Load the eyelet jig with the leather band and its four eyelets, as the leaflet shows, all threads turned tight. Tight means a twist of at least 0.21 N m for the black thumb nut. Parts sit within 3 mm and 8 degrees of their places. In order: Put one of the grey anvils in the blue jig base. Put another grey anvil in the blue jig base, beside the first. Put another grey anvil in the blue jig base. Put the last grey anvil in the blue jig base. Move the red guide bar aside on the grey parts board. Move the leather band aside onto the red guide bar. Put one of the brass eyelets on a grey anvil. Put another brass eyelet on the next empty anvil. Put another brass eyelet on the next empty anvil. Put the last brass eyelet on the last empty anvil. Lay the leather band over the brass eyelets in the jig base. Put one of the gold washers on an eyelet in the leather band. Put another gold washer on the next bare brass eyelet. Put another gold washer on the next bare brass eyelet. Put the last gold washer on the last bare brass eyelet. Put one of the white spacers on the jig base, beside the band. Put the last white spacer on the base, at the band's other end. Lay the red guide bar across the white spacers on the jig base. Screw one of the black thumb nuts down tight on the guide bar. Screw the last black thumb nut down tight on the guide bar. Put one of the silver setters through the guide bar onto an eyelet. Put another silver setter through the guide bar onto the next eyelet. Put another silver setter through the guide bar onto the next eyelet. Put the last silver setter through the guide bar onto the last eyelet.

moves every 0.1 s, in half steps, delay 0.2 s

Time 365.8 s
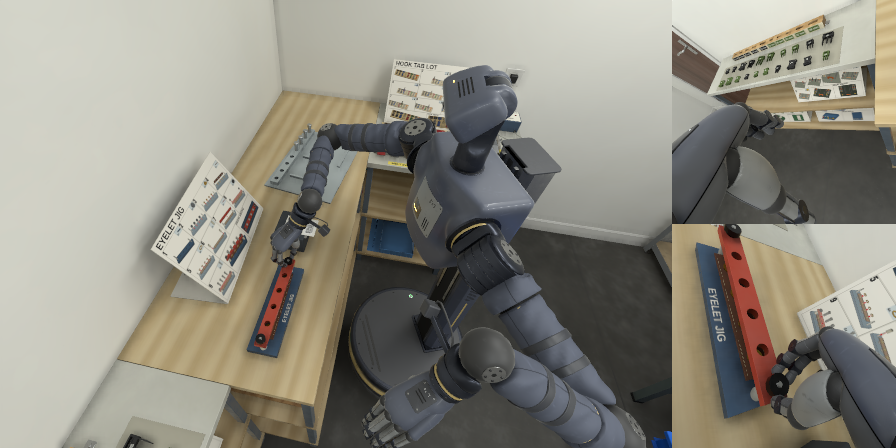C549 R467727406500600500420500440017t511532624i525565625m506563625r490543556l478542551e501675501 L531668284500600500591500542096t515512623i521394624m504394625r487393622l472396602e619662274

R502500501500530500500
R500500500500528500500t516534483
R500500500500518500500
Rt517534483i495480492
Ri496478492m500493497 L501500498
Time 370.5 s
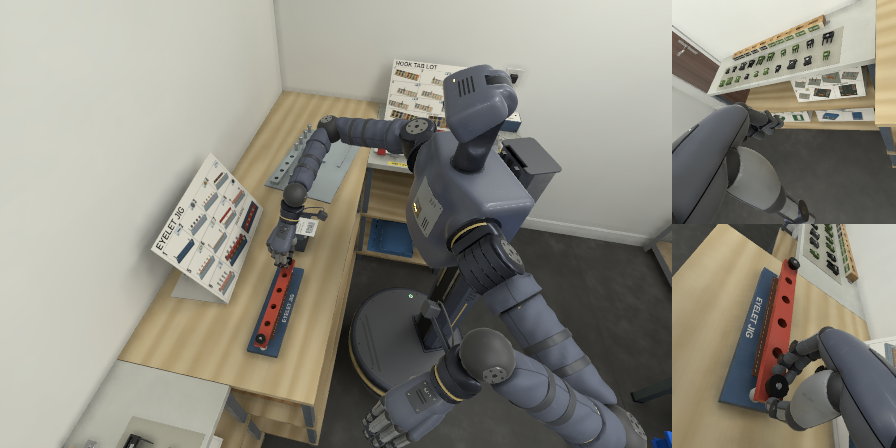C549 R467727406500600500458500409020t515528625i524564626m506563625r490540566l479539559e500669504 L531668284500600500591500542096t515512623i521394624m504394625r487393622l472396602e619662275

Rr500500497l501501497
Rt502525491i497484495r500500497
Rl500500498
Rr500500497l500500498
R500500500500502500500
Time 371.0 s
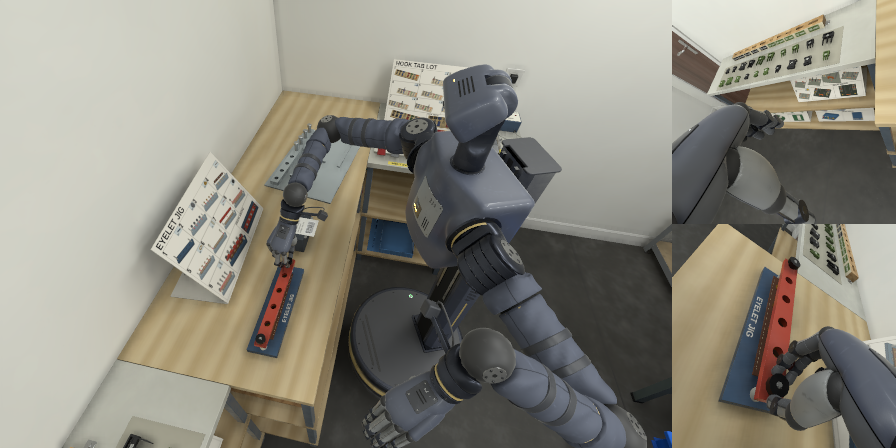C549 R467727406500600500458500409019t515530624i524565626m506562625r490540561l479540555e500669504 L531668284500600500591500542096t515512623i521394624m504394625r487393622l472396602e619662275

R501500503501516498500r500501497l500501498
R502500504501530498500
R501500503502536501500t503526490i497483494m500488494r500501498l500501498
R501500503502538501500t505529488i497482493m500486493e499510494
R501500503500538500500t507532487i497480493m500484493r500501499
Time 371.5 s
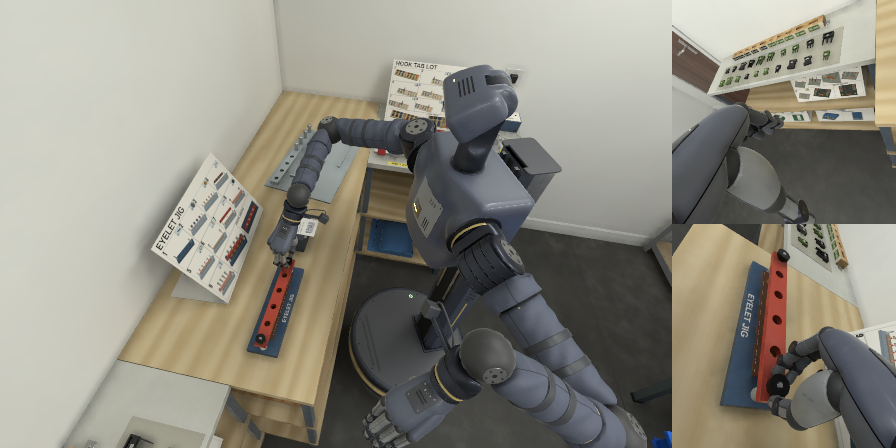C549 R467727406500600500440500420019t512530624i524564626m506564625r490541557l478541552e501671504 L531668284500600500591500542096t515512623i521394624m504394625r487393622l472396602e619662275

R499500504500536500500t509533486i496480493m499482492l500501499
R499500504500524500500t511533486r499501499
Rt513533486r499501499
Ri495479492m500486493
hold
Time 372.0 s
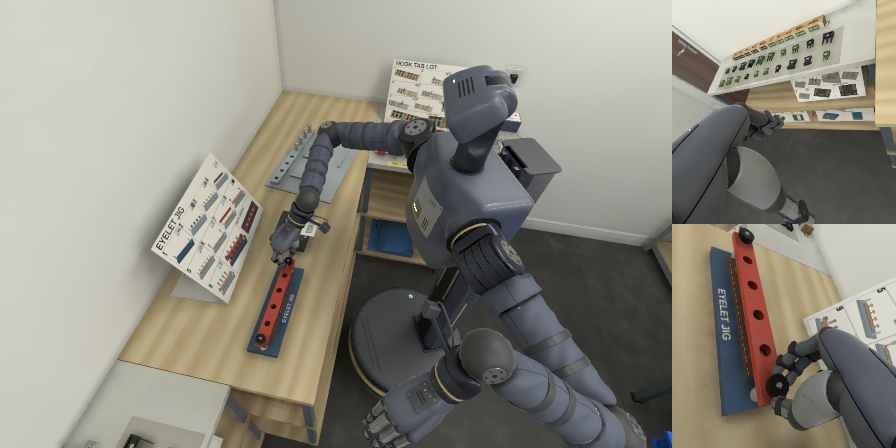C549 R467727406500600499425499434016t511531624i525564626m505560624r490542556l478542551e501673502 L531668284500600500591500542096t515512623i521394624m504394625r487393622l472396602e619662274

R503500499501504498500
R504500501501516498500
R504500501500528500500t512534485i497478491r500501500
R504500501500522500500
hold
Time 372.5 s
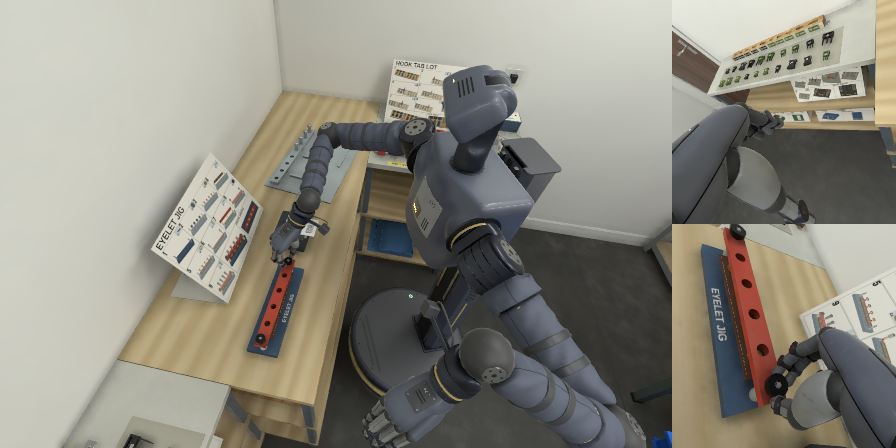C549 R467727406500600499417499444016t510531624i524564626m506561624r490543556l478542551e500675501 L531668284500600500591500542096t515512623i521394624m504394625r487393622l472396602e619662274

Rt515533485
hold
R504500501500502500500
R504500501500512500500
R504500501501522498500t516533485i496477491
R503500499501518498500
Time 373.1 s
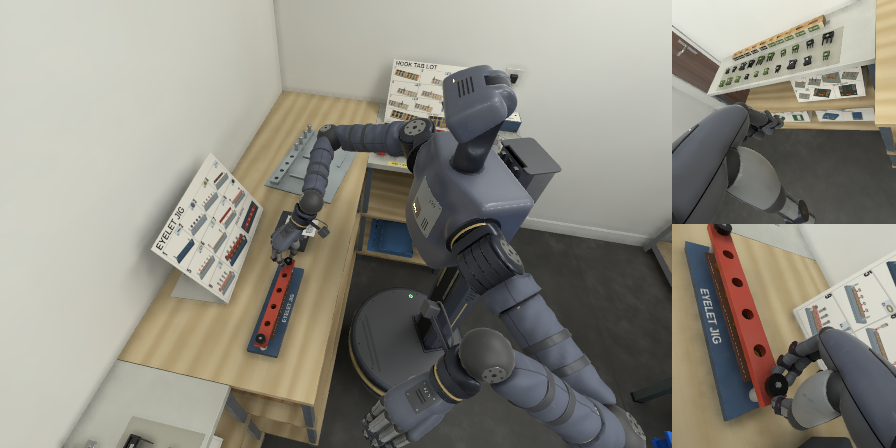C549 R467727406500600499415499447016t510532623i524564626m506561624r490543556l478542551e500676500 L531668284500600500591500542096t515512623i521394624m504394625r487393622l472396602e619662274

hold
Rt515533485i497476490m500495498
hold
Rt512525490i498481493m500496498
Rt504509497i500493498m500499499
Rt500499500i500501500m500501500
R507500493t500498500i499502500m500502500
Rt501497500i499503500m500503500
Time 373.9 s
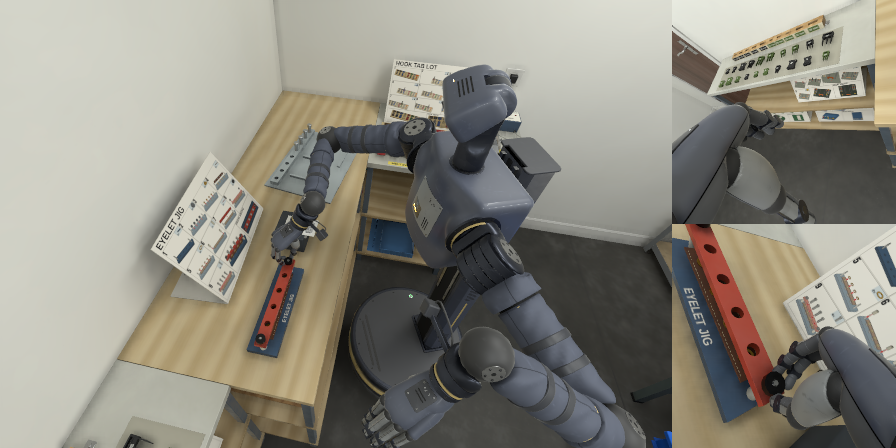C549 R466727407500600500411500455014t512532624i524565626m506556622r490543556l478542551e500677499 L531668285500600500591500542096t515512623i521394624m504394625r487393622l472396602e619662274

Rt501496500i499504500m500504500
R505500496500498500500t503490500i500508499m500513501r500498503l500498504
Ri501508499m500515502r500497504l500499503
Rt502495500i501503499m500515502r500498507l501498506
Ri501499500m500505502l501500503
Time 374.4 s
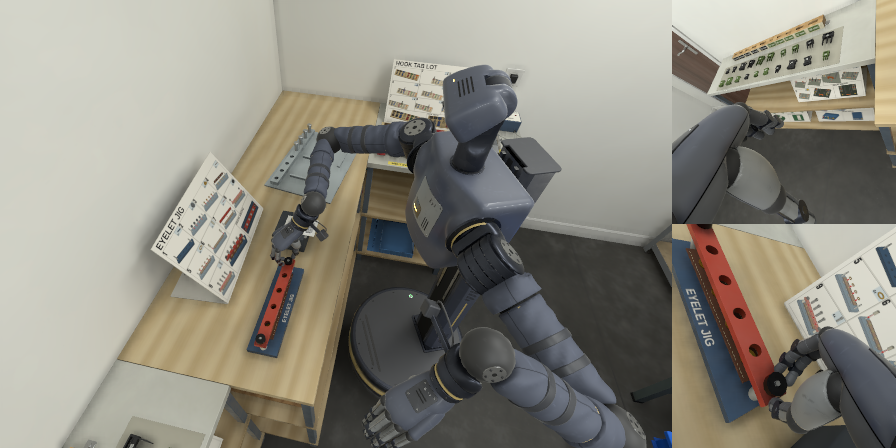C549 R467727406500600500411500454030t513524624i523572626m506566623r490542558l478541553e500677499 L531668284500600500591500542096t515512623i521394624m504394625r487393622l472396602e619662274

R500500500t501501501m500499501r500499503l500500503
Ri500498500r500500502l500500502
Rr500500502
Rr500500502
Rl501500501
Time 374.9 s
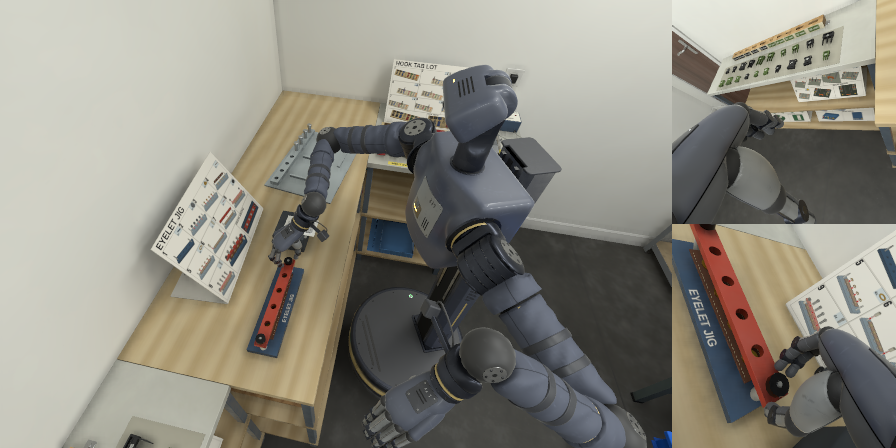C549 R467727406500600500411500454036t515522625i524573625m506573625r490540565l478540558e500677499 L531668284500600500591500542096t515512623i521394624m504394625r487393622l472396602e619662274

R500500500500498500500r500500501
R500500500500486500500
R500500500500472500500l500499501e502480516
R500498500500464500500
R500498500500464500500
R499500502500464500500
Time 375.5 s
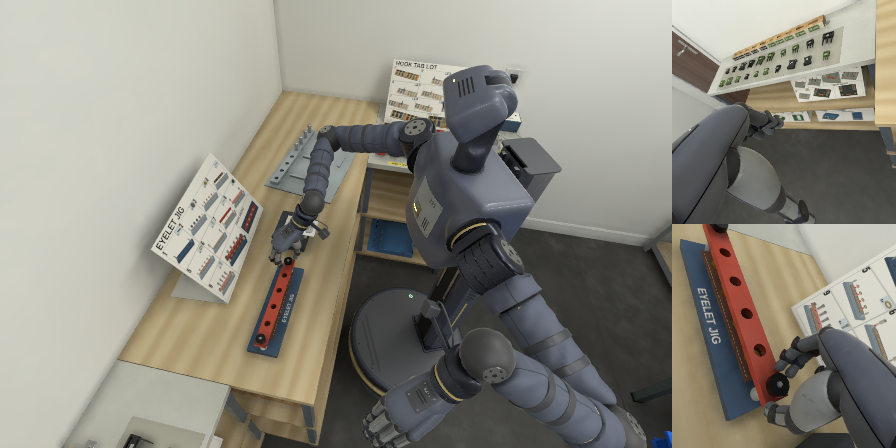C549 R467727406500600500418500442036t515521625i524572625m506573625r490540566l479539559e500674501 L531668284500600500591500542096t515512623i521394624m504394625r487393622l472396602e619662274

R498500499500464500500
R498500499498464499500
R500500500498466499500
R499500502500478500500
R500500500
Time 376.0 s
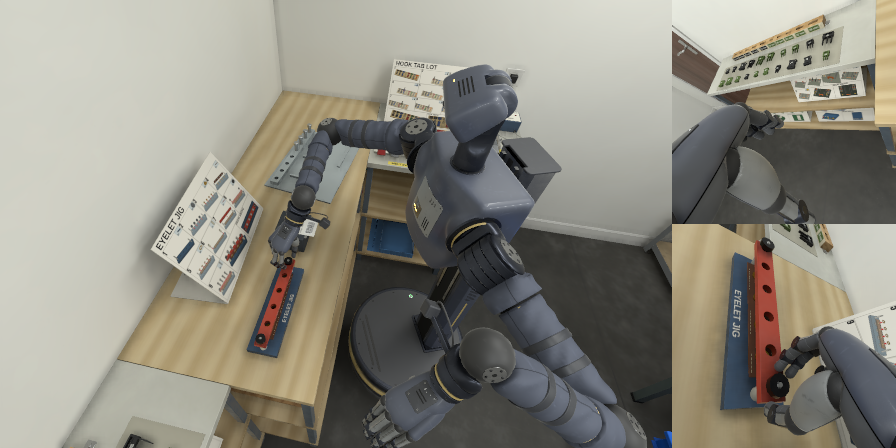C549 R467727406500600500442500418036t515521625i524572625m506573625r490540566l479539560e501670504 L531668284500600500591500542096t515512623i521394624m504394625r487393622l472396602e619662275

hold
hold
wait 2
Rt500506500i500496500m500495500
hold
Rt500506500i500496500m500495500
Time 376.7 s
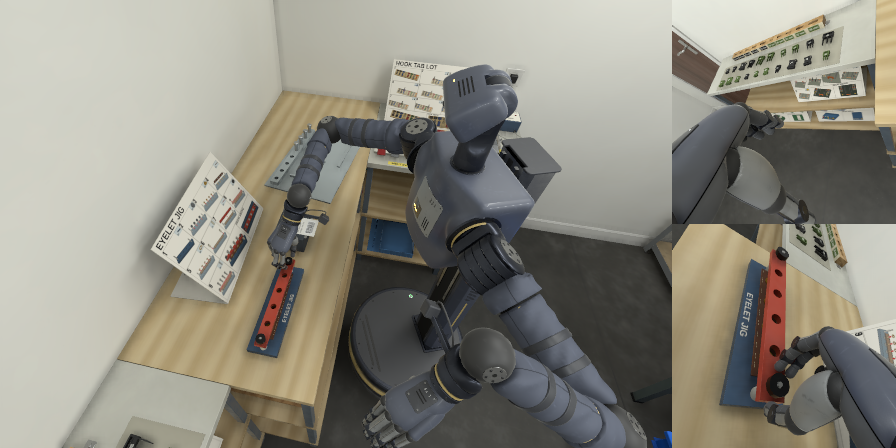C549 R467727406500600500448500415031t515524625i524570625m506570625r490540566l479539560e500670504 L531668284500600500591500542096t515512623i521394624m504394625r487393622l472396602e619662274

Rt500505500i500496500m500495500
Rt500505500i500496500m500495500
Rt500500499i500498500m500495500
Rt500503499i500499500m500499500
Rt501515495i499493498m500494497r500500499l500501498
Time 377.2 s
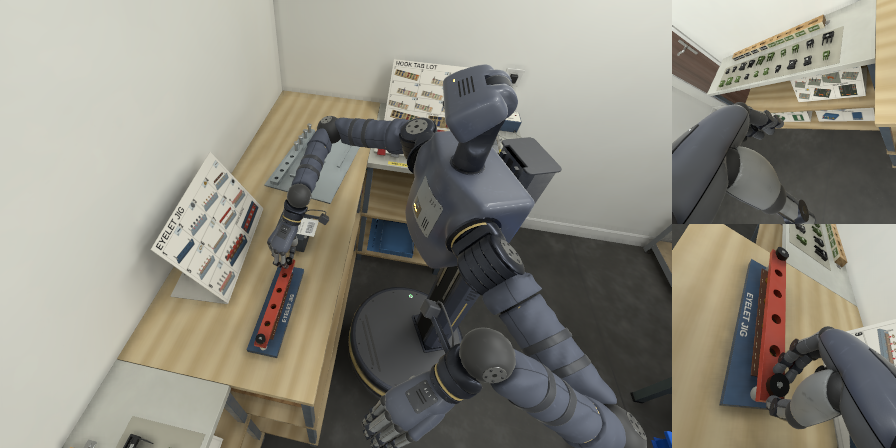C549 R467727406500600500448500415023t515528624i524567626m506564626r490540566l479539560e500670504 L531668284500600500591500542096t515512623i521394624m504394625r487393622l472396602e619662274

Rt503528490i498487496m500488494r500500497l501500497
Rt504536484i498483494m500484492l501500497
Rt504534485r500500497l501501497
Rr500500497l501501497
hold
Rr500500497l500500498
hold
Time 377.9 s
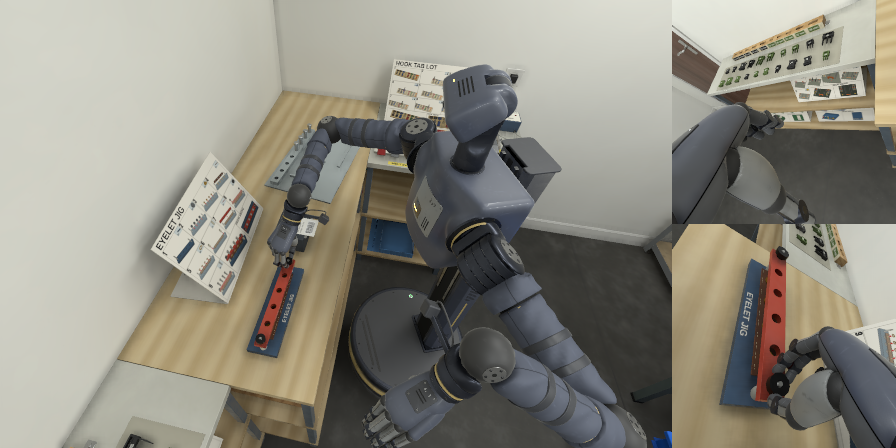C549 R467727406500600500448500415019t515531624i525566625m507564625r490540560l479540554e500670504 L531668284500600500591500542096t515512623i521394624m504394625r487393622l472396602e619662274

Rr500501497l500500498
hold
R501498498
Rr500501498l500501499
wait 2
R501498498500516500500r499501499l500501499
R503498499500530500500
R503498499500536500500
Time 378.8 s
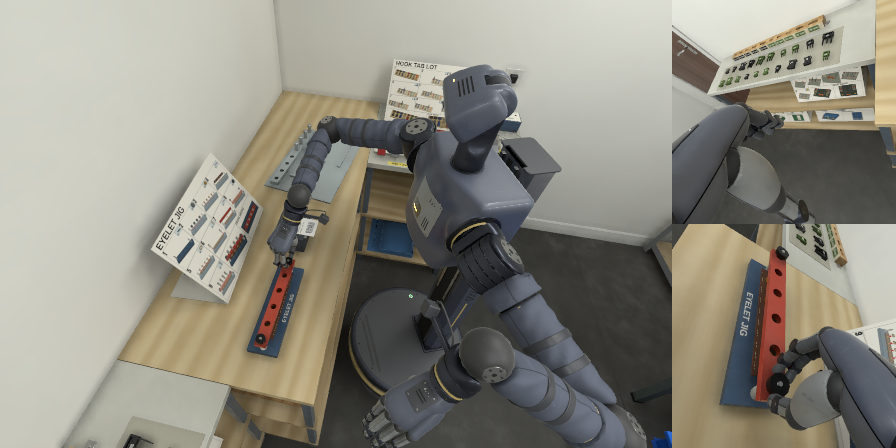C549 R467727406500600500446500416019t515531624i525566625m507564625r490541556l478541552e500670504 L531668284500600500591500542096t515512623i521394624m504394625r487393622l472396602e619662274

R501498498500538500500t507533485m498483492r500501500
R501498498500540500500e495512487
R501498498499536502500t510533486
R501496498499522502500
Rt513532486i496484495m500486494
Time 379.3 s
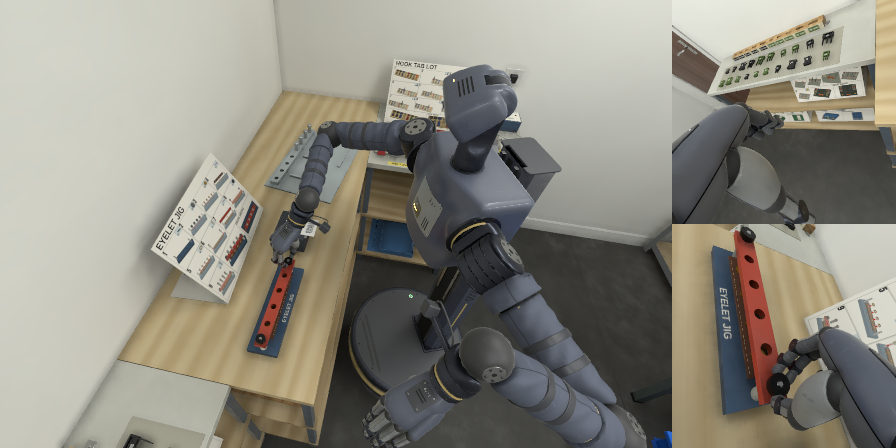C549 R467727406500600500420500440017t510532623i525565625m505563624r490543556l478542551e500674501 L531668284500600500591500542096t515512623i521394624m504394625r487393622l472396602e619662274

hold
hold
R501498498500516500500t514532486i497483494
R501498498501530498500
R502498497501524498500
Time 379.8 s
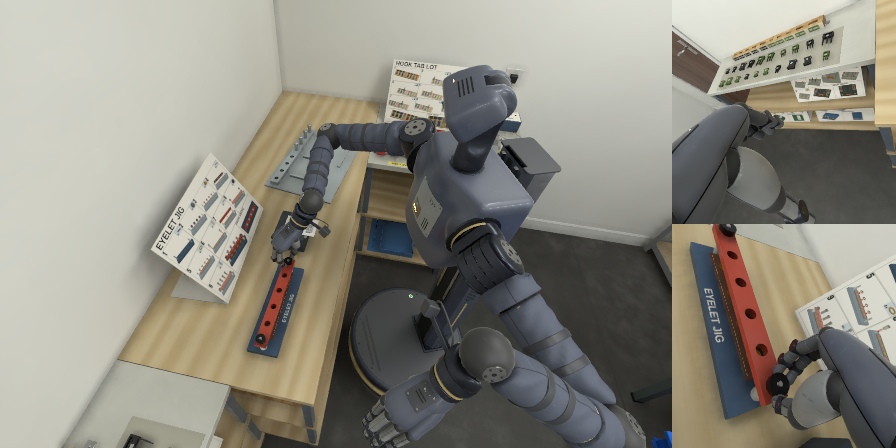C549 R467727406500600499417499444017t510533623i524566625m506563624r490543556l478542551e500675500 L531668284500600500591500542096t515512623i521394624m504394625r487393622l472396602e619662274

R502498497t515532485i497482493
hold
Rt517532485m500486493
hold
R502498497500510500500
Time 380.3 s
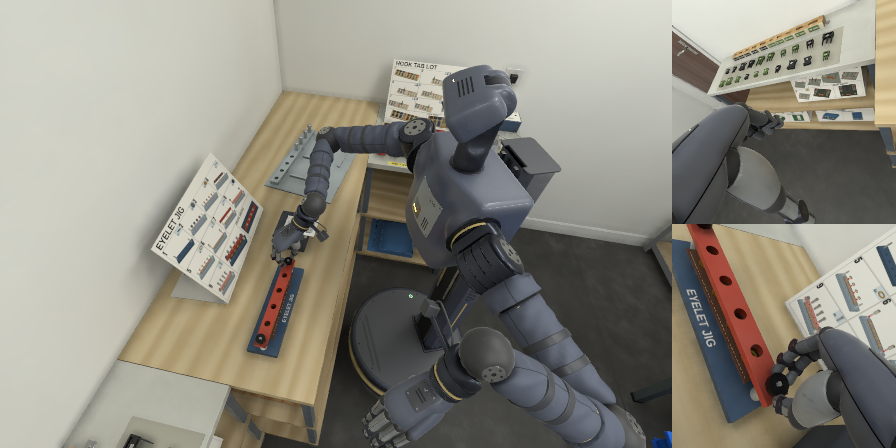C549 R467727406500600500410500455015t510533623i526565625m506561624r490543556l478542551e499676498 L531668285500600500591500542096t515512623i521394624m504394625r487393622l472396602e619662274

R503498495500520500500t518532485i495481493m500488494
R504498493500518500500m499491496
hold
Rm499494498
hold
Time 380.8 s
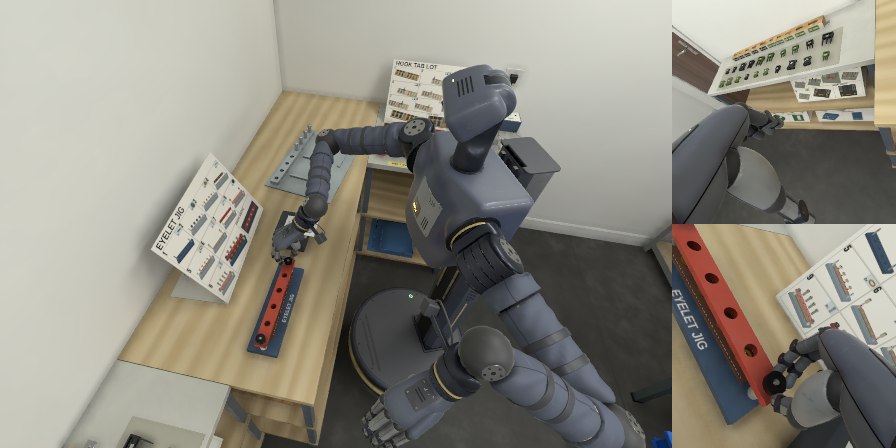C549 R467727407500600500406500465013t512534623i524566625m505556622r490543556l478542551e499678497 L531668285500600500591500542096t515512623i521394624m504394625r487393622l472396602e619662274

Rt513528488i497482494m501498500
Rt507512497i499492498m500499500
Rt500499500i500501500m500500499
Rt500498500i500502500m500502499
R504498491t501497500i500503500m500503500
Rt502497500i500504500m500504500
Rt504490500i500507500m500510501r500500503l500499503
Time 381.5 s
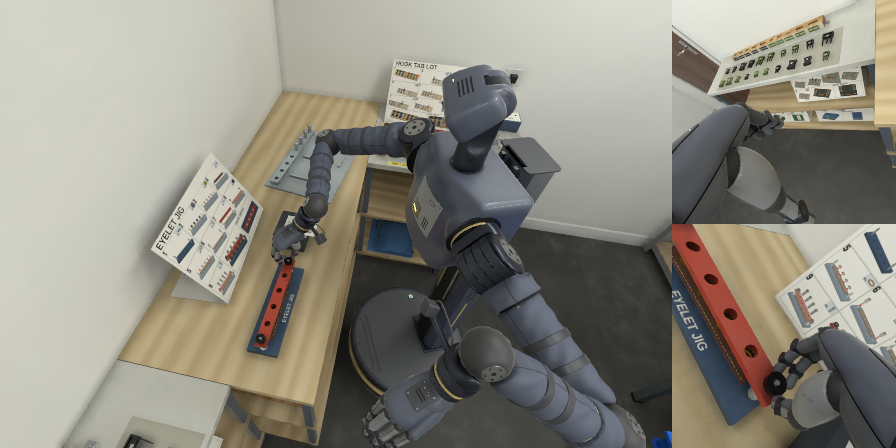C549 R467727406500600500406500466020t510530624i524569625m505559622r490543556l478542551e499678496 L531668285500600500591500542096t515512623i521394624m504394625r487393622l472396602e619662274

Rt505490500i500504500m501513502r500499504
Ri500501500m501513503l501498506
Rt501498501i500498500m502507502r500498505l500499503
Rm501501501r500500504l500500503
Rl500500502
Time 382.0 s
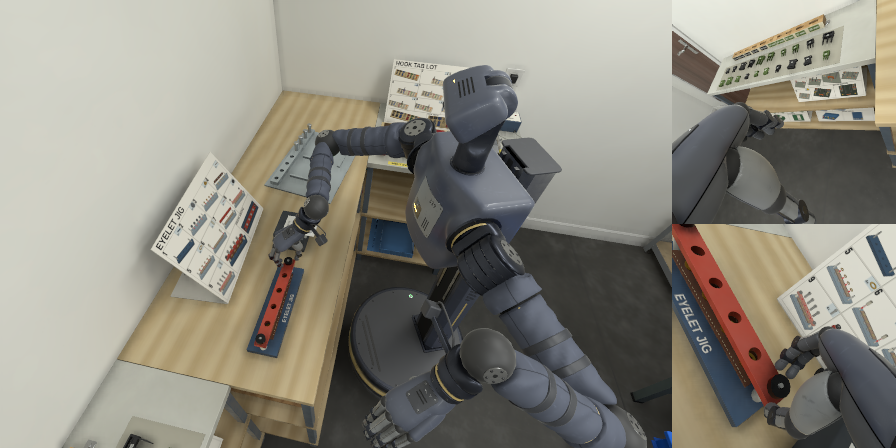C549 R467726406500600500406500465039t515520624i524573625m506574625r490541561l478540556e499678496 L531668284500600500591500542096t515512623i521394624m504394625r487393622l472396602e619662274

Rt500501500m500498500r500500502
Rr500500502
Rl501500501
Rr500499501
Rr500499501
Rl500499501
R501502503
hold
R500500500
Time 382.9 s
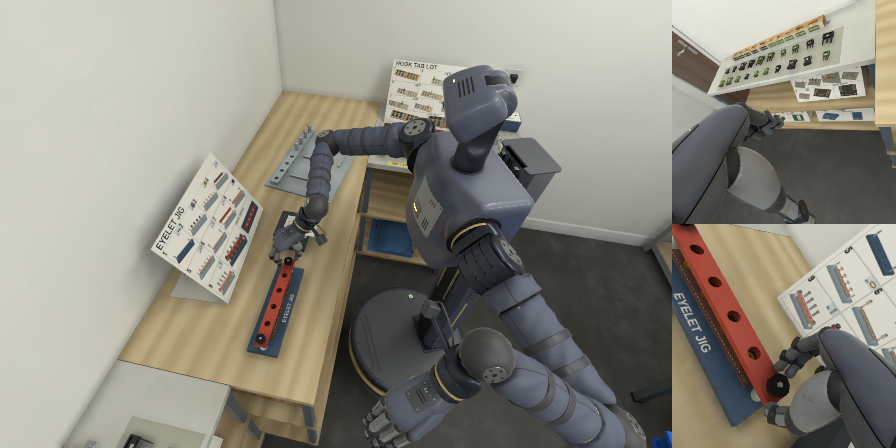C549 R467727406500600500406500465036t515521624i524572625m506572625r490540566l478539559e499678496 L531668284500600500591500542096t515512623i521394624m504394625r487393622l472396602e619662274

hold
hold
R500500500500486500500
R500500500500472500500
R499500502500466500500e504480522
R500498500500464500500
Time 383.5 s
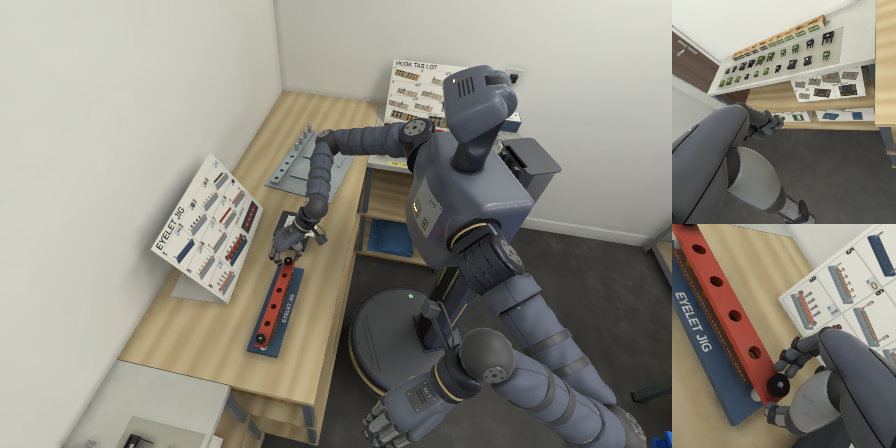C549 R467727406500600500409500459036t515521624i524572625m506572625r490540566l478539560e499677498 L531668284500600500591500542096t515512623i521394624m504394625r487393622l472396602e619662274

R500498500500466500500
R501500498500466500500
R500500500499466502500
R498498499497466501500
R500500500498466499500
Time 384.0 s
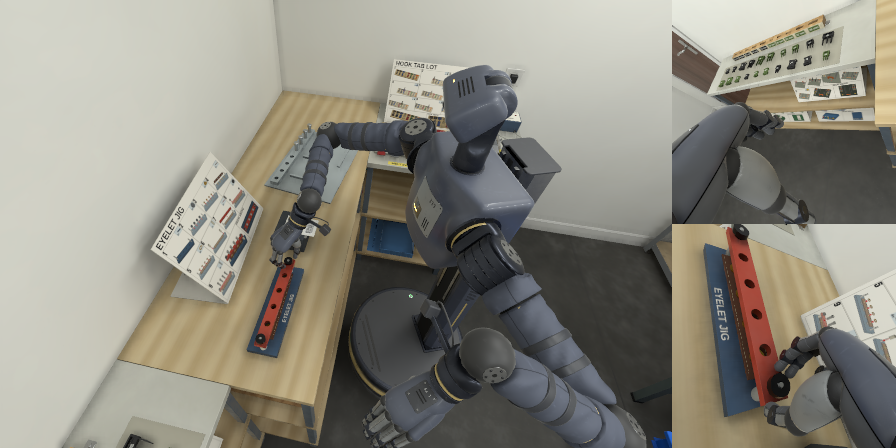C549 R467727406499600500429500430036t515521624i524572625m506572625r490540566l478539560e500672502 L531668284500600500591500542096t515512623i521394624m504394625r487393622l472396602e619662274

R500502500501464498500
R500500500500464500500
R498498499500468500500e494480501
R500500500500480500500
hold
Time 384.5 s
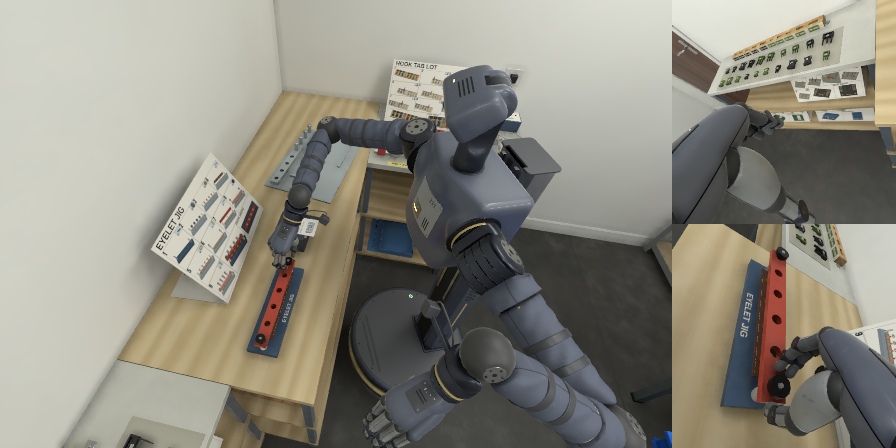C549 R467727406500600500452500412036t515521624i524572625m506572625r490540566l478539560e500668504 L531668284500600500591500542096t515512623i521394624m504394625r487393622l472396602e619662274

hold
hold
Rt500505500i500495500m500495500
hold
Rt500505500i500495500m500495500
Rt500504500i500495500m500495500
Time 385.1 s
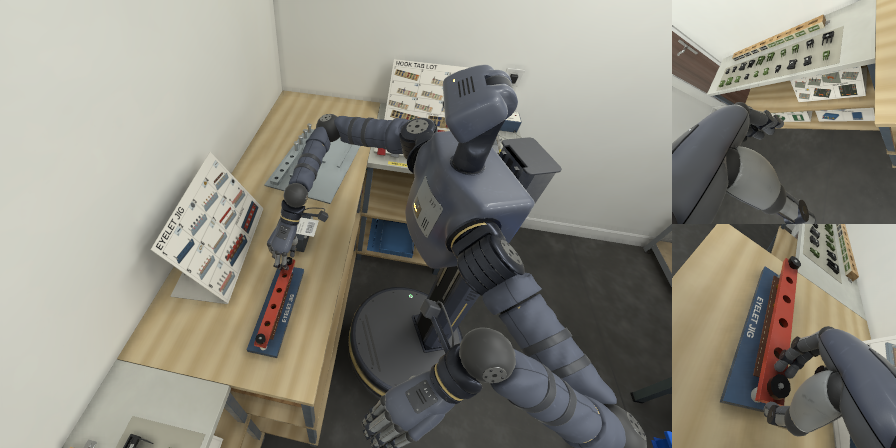C549 R467727406500600500458500409029t515524624i524569625m506569625r490540566l478539560e500668504 L531668284500600500591500542096t515512623i521394624m504394625r487393622l472396602e619662274

Rt500504500i500495500m500495500
Rt500504500i500495500m500495500
Rt500506499i500497499m500497499
R501500503t502519494i499491497m499492496r500500498l501501498
Rt503531487i498486494m499486493r500500497
Rt504533485i497484494m499484492l501501497
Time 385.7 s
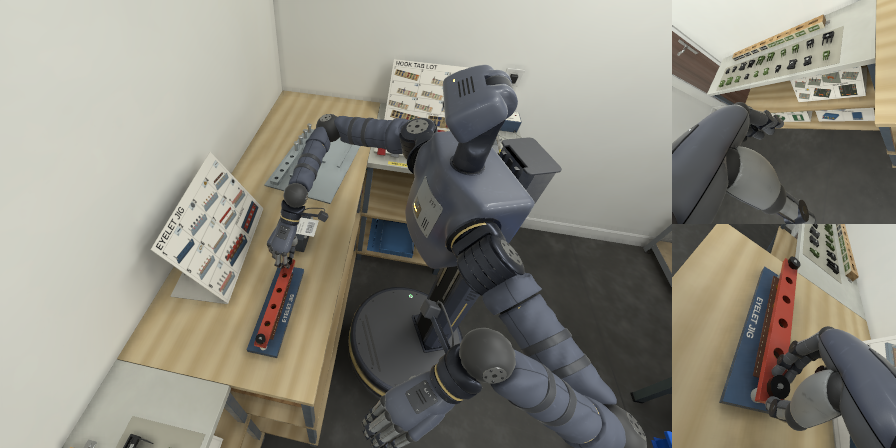C549 R467727406500600500458500409021t515529624i524564625m506564625r490540566l478539559e500668504 L531668284500600500591500542096t515512623i521394624m504394625r487393622l472396602e619662274

Rt503533486i497482494m500483493r500500497
Rr500500497l500500498
Rl500500498
Rm499483492r500500497l500500498
hold
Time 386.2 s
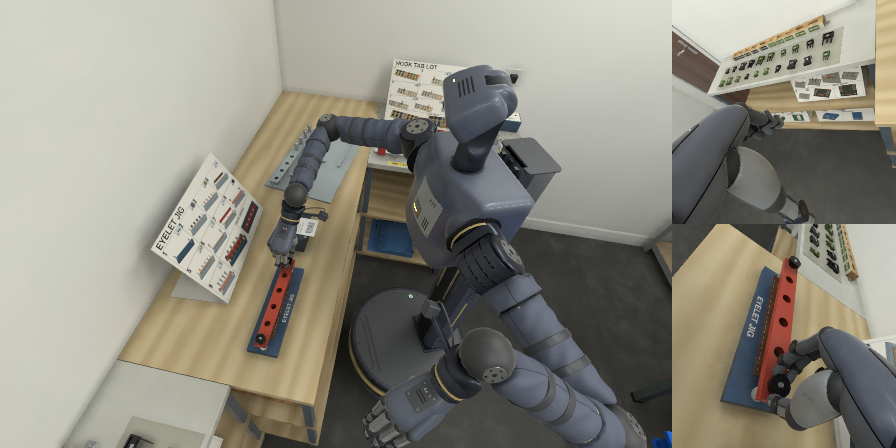C549 R467727406500600500457500410019t516530624i525564625m507564625r490540561l479540555e500668504 L531668284500600500591500542096t515512623i521394624m504394625r487393622l472396602e619662274

R502500501500508500500r500501497l500501498
R502500501500522500500
R502500501500534500500
R500500500500538500500r500501498l500501498
R500500500500538500500
